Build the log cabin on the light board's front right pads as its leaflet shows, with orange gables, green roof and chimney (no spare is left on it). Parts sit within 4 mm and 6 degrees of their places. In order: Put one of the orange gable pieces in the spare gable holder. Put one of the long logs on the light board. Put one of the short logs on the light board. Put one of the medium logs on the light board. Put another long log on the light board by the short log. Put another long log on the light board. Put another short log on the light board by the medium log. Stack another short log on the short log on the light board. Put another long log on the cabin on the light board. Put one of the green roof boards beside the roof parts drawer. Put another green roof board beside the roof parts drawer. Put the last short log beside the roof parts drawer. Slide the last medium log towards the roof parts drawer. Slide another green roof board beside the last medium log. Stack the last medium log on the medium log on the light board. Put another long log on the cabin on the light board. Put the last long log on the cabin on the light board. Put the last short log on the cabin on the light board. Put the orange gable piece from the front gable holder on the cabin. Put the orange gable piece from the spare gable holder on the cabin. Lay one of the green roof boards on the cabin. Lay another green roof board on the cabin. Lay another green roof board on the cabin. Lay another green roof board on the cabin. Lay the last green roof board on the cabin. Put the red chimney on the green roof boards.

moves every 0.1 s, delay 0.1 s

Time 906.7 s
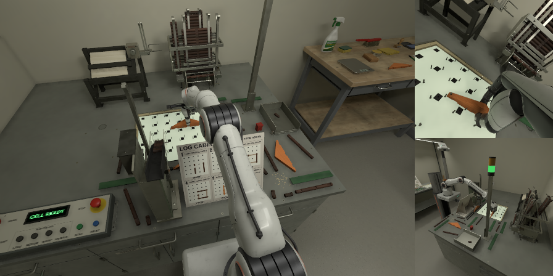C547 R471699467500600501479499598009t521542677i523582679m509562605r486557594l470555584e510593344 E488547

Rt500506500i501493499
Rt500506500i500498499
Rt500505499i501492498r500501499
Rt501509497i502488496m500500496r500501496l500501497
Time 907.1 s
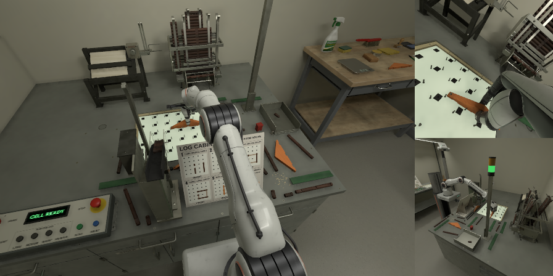C547 R471699467500600501479499598003t521546677i523579680m509562605r486557594l470555584e510593344 E488547

Rt501512496i503482494r500500496l501501496
Rt501513496m500500495r500500496
Ri502485495m500500495r500500496l501501496
Rr500500496
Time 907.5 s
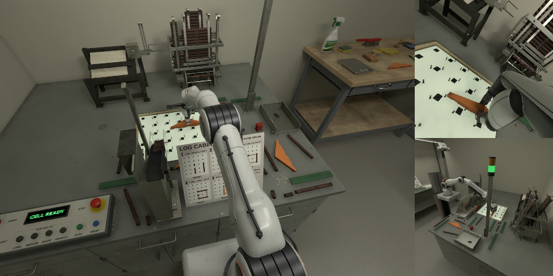C547 R471699467500600501479499598003t522545677i523577679m509562599r486557589l470557580e510593344 E488547

Rm500500496r500501496l501501497
Rm500500496r500501496l500501497
hold
Rm500500496r500501496l500501497
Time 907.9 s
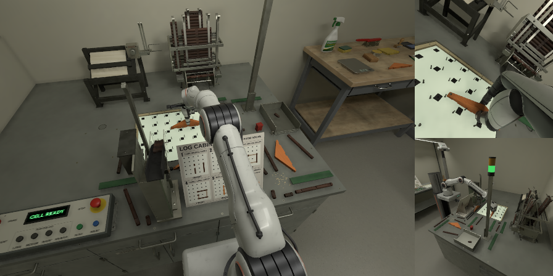C547 R471699467500600501479499598002t521546677i523577679m509562595r486558585l470558576e510593344 E488547

Rm500500496r500501496l500501497
hold
Rm500501497r499502498l500501498
R501495499
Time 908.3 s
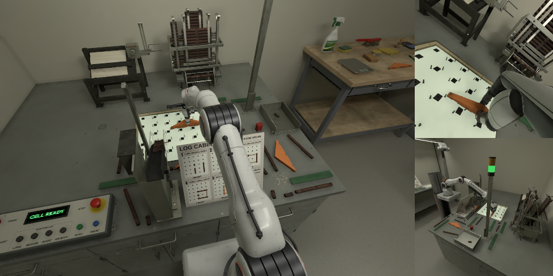C547 R471699467500600501479499598002t521546677i523577679m509562591r486559581l469559573e510593344 E488547

R501486499
R502478498499501501500m500501499r500502499
R505475496498505501500
R511479492496512501500
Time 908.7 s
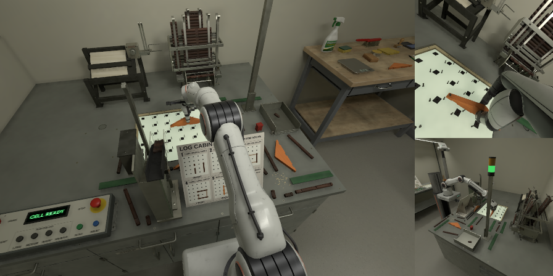C547 R472692467499600500481500598003t521546677i523577679m509564589r486561580l469560572e510591343 E488547

R518487487493521502500
R525493484492528502500
R529496482493533501500
R530497480494535500500
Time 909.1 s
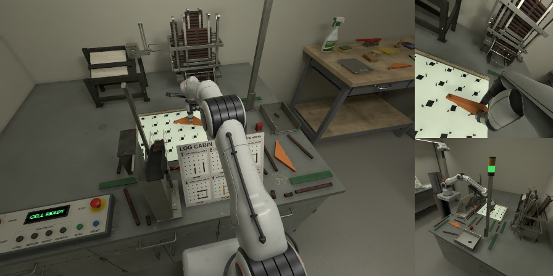C547 R480688461493599492515509598003t521546677i523577679m509564589r486561579l469560572e511584340 E488547

R530499478494536498500
R529500477494536497500
R528501475494536497500
R529501474495536498500
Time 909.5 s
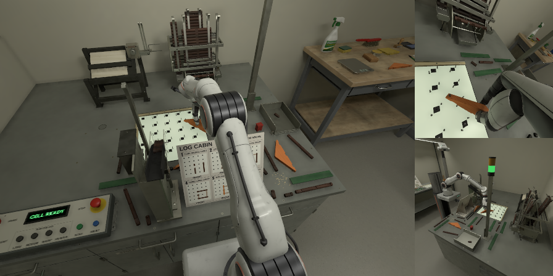C547 R492688451487599490564516575003t521546677i523577679m509564589r486561579l469560572e511580338 E488547

R530501474496536498500
R530500474497536497500
R529500474497536497500
R528500473498535497500
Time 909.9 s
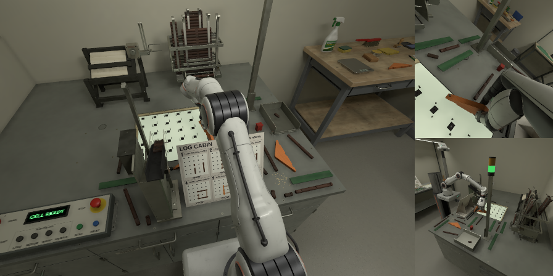C547 R504688441484598494594517530003t521546677i523577679m509564589r486561579l469560572e511579337 E488547

R528501473498535496500
R528501472497536496500
R528502472497537496500
R528501473497537496500
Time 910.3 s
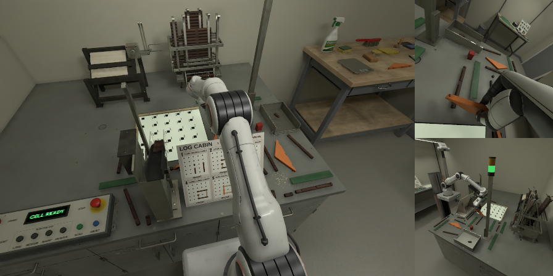C547 R517689430486599501596514477003t521546677i523577679m509564589r486561579l469560572e514580339 E488547

R527501473497536497500
R527501473497536497500
R526501474497536496500
R526502475496536496500
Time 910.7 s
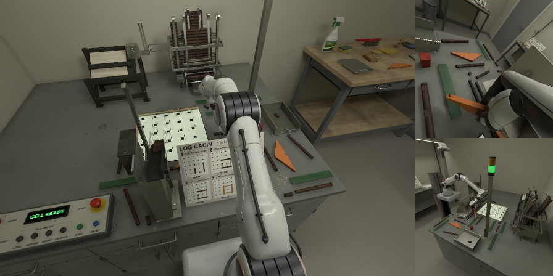C547 R530689417494600505565508424003t521546677i523576679m509564589r486561579l469560572e522582341 E488547

R525504476496534496500
R522506479496530497500
R517507483496523499500
R511505489497514500500
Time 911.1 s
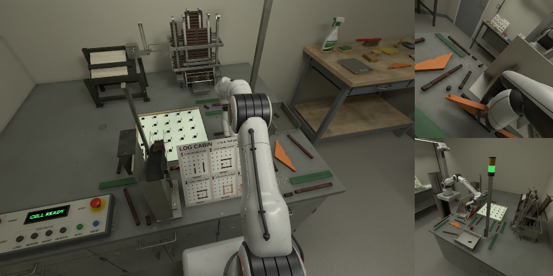C547 R539692409500600502526502403003t521546677i523576679m509564589r486561579l469560572e530585344 E488547

R505502495498506500500
R501500498t503513496
hold
hold
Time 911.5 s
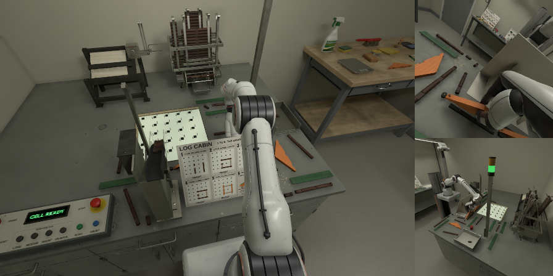C547 R541692407500600500521500402003t521546677i523576679m509564589r486561579l469560572e531586344 E488547

R500504497502502500500
R500510495504503501500
R500513496503502501500
R500512498501501500500
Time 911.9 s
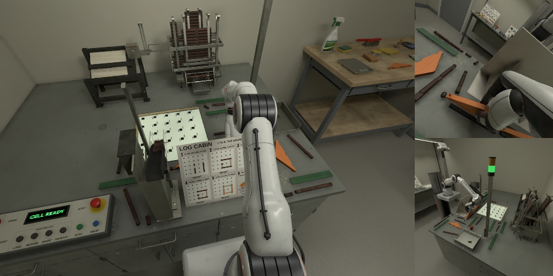C547 R541696407499600503518503402003t522546676i523576679m509564589r486561579l469560572e531585344 E488547

R500510499
R500508499
R500508499
hold
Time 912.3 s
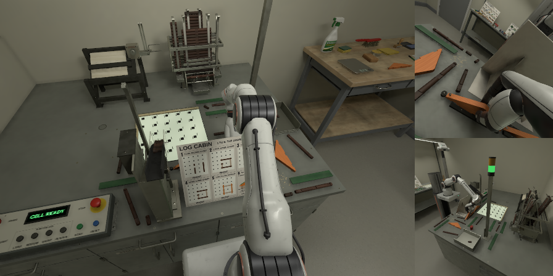C547 R541699407500600504517504402003t522546676i523577679m509564589r486561579l469560572e531586345 E488547

R500504500
hold
R500503500
R500498500
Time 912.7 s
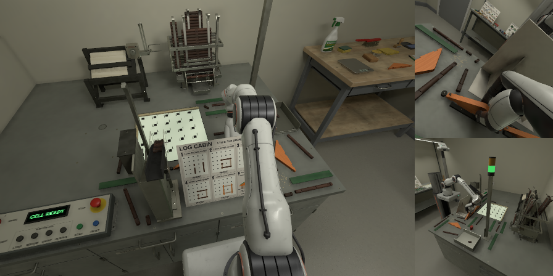C547 R541699407500600504517504402003t522546676i523577679m509564589r486561579l469560572e531586345 E488547

R500493499
R501493499
R501495499
hold
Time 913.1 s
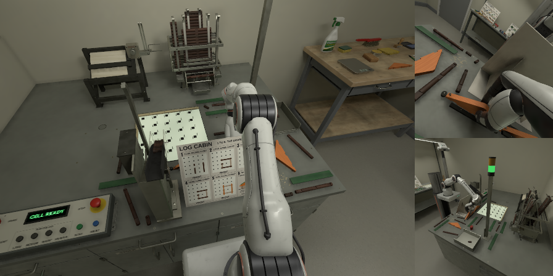C547 R541697407499600504517504402003t522546676i523577679m509564589r486561579l469560572e532585344 E488547

hold
R499502501496499500500t500513497
R498504504493498499500
R498507503495498499500
R499506500
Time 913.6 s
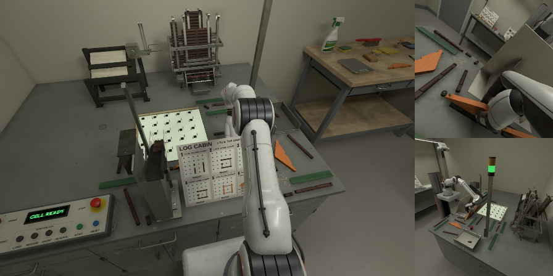C547 R540698407500600498519498402003t522546677i523576679m509564589r486561579l469560572e531591346 E488547

R500504499
hold
hold
R501498498
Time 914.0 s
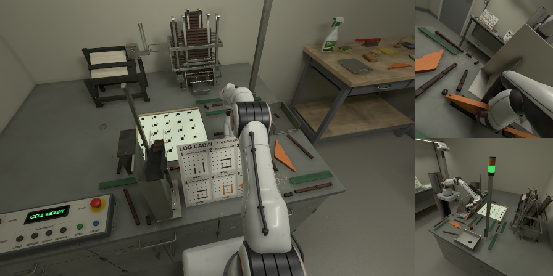C547 R540699408500600497520497402003t522546676i523577679m509564589r486561579l469560572e531593347 E488547

R501493498
R500493499
hold
hold
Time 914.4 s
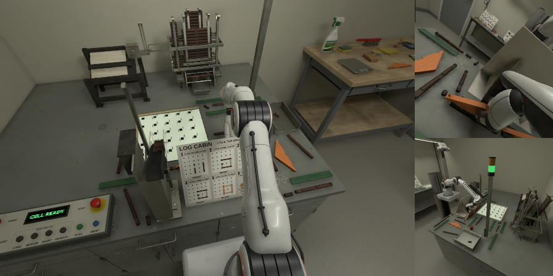C547 R540697407500600497520497402003t521546677i523576679m509564589r486561579l469560572e531592347 E488547

hold
R500502499500502500500
R500505499500503499500
R501506499
R500506499
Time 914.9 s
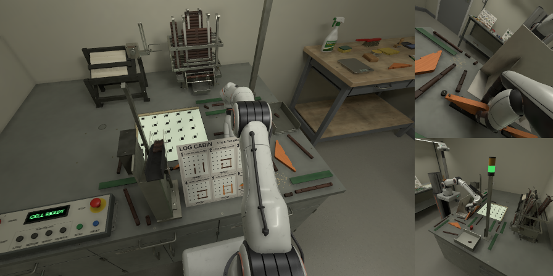C547 R540698407501600497517497402003t521546677i523576679m509564589r486561579l469560572e531593347 E488547

hold
hold
hold
R501498499
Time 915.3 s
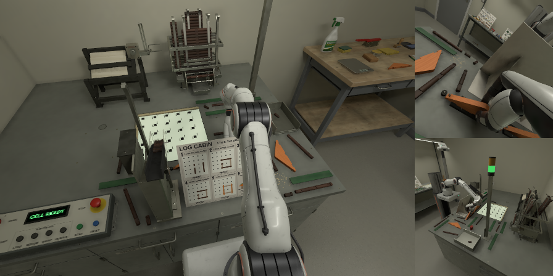C547 R540699408501600497517497401003t521546677i523576679m509564589r486561579l469560572e531594347 E488547

R501493499
R500493499
hold
hold
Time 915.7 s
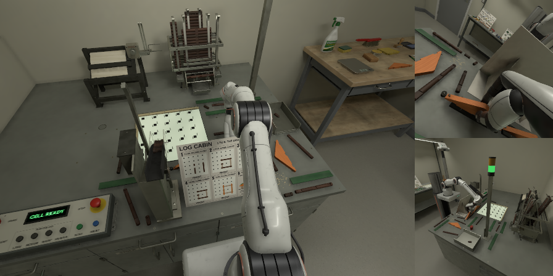C547 R540697408501600497517497402003t521546677i523576679m509564589r486561579l469560572e531593347 E488547

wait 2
R500501498500501500500
R500504498499501500500
R501506499
R501506499
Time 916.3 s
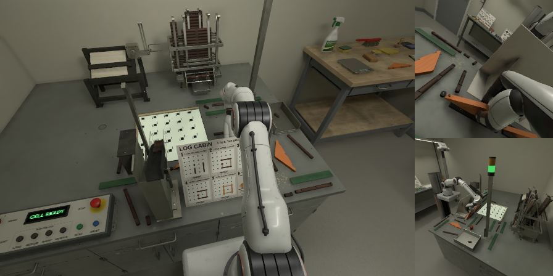C547 R540698407501600496516496401003t521546677i523576679m509564589r486561579l469560572e531594347 E488547

R500503499
hold
hold
hold
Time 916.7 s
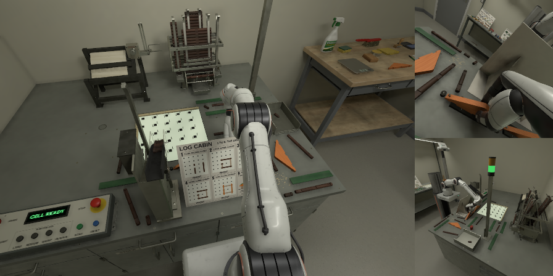C547 R540699407501600496516496401003t521546677i523576679m509564589r486561579l469560572e531594348 E488547

hold
R502502497
R503503495
R503504496
R502505498
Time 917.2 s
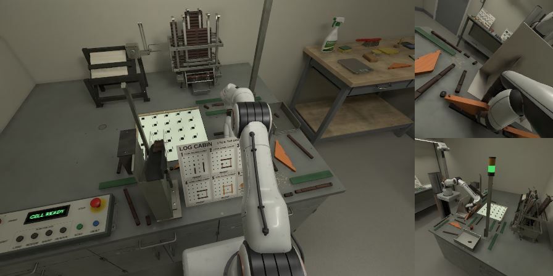C547 R541699407501600496516496401003t521546677i523576679m509564589r486561579l469560572e531593347 E488547

R502506499
R502507499
Rt503513497
hold
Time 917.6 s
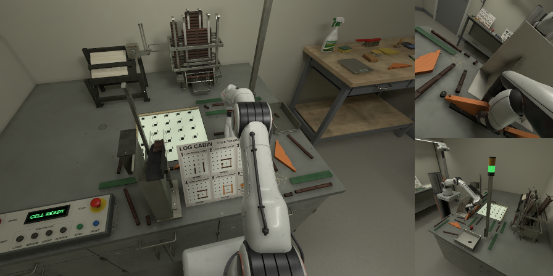C547 R541700407501600496516496401003t520546676i523577679m509564589r486561579l469560572e531594348 E488547

hold
R501497498
R502492498
R502493498
